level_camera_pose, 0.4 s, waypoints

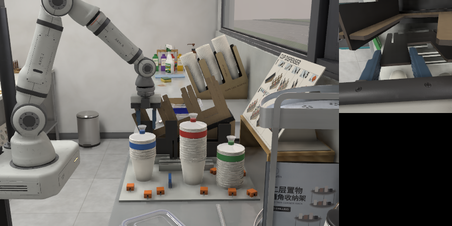R -92 422 1363, 0 100 0, 100 0 0, 45. Camera 573, 0 26 96, 100 1 0
R477605591500600500600500500045

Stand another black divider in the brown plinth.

R477577591510600500592491461035
